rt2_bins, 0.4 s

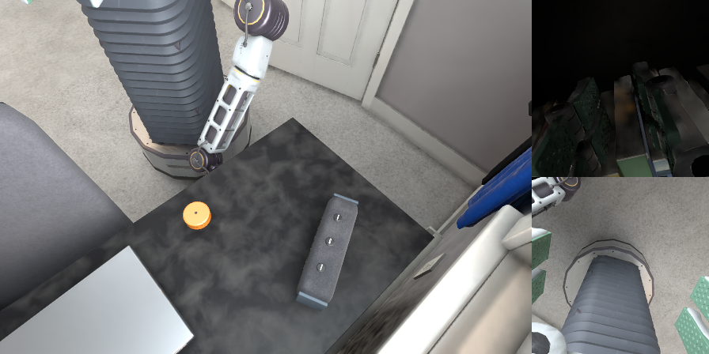R 503 75 690, 0 0 -100, 0 -100 0, 112. L 707 418 231, 69 70 -16, 71 -70 0, 32. Camera 1016 475 981, -51 -5 -86, -9 100 -1

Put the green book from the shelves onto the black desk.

0 128 128 128 128 128 128 0 143 143 127 128 128 128 183
